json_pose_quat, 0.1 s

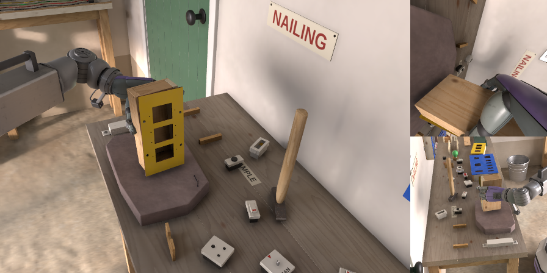R 668 216 155, 5 -94 -34, 100 5 0, 92, tips 15 -10 122, 22 99 120, 5 96 123, -12 98 120, -30 118 85. Base. Camera 481 -378 601, 37 70 -62, 90 -44 3
{"arm": {"position": [0.668, 0.216, 0.155], "rotation": [0.414, 0.564, 0.595, -0.396], "gripper": 0.092, "thumb": [0.015, -0.010, 0.122], "index": [0.022, 0.099, 0.120], "middle": [0.005, 0.096, 0.123], "ring": [-0.012, 0.098, 0.120], "little": [-0.030, 0.118, 0.085]}, "base": [0.000, 0.000, 0.000]}

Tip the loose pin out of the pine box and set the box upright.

{"arm": {"gripper": 0.077, "thumb": [0.009, 0.012, 0.122], "index": [0.021, 0.078, 0.123], "middle": [0.004, 0.080, 0.123], "ring": [-0.011, 0.095, 0.121]}}
